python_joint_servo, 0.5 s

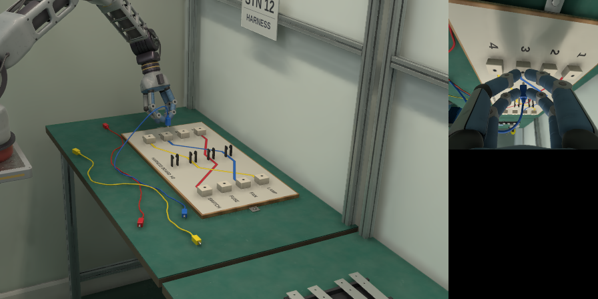R joints -31 59 75 -29 61 41, 850 242 80, 7 -46 -89, 99 14 1, 4, tips 18 -10 147, 18 10 146, -18 12 147, -18 -12 147. Torso joints 473. Base. Camera 54 -1577 817, 45 80 -39, 88 -48 4
arm.servo_j([-0.549, 1.036, 1.302, -0.511, 1.065, 0.722])
arm.gripper.move(0.004)
arm.move_thumb(0.018, -0.010, 0.147)
arm.move_index(0.018, 0.010, 0.146)
arm.move_middle(-0.018, 0.012, 0.147)
arm.move_ring(-0.018, -0.012, 0.147)
torso.move(0.473)
base.move(0.000, 0.000, 0.000)

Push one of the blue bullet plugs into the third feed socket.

arm.servo_j([-0.551, 1.058, 1.302, -0.498, 1.031, 0.728])
arm.gripper.move(0.005)
arm.move_middle(-0.018, -0.009, 0.137)
arm.move_ring(-0.018, 0.010, 0.136)
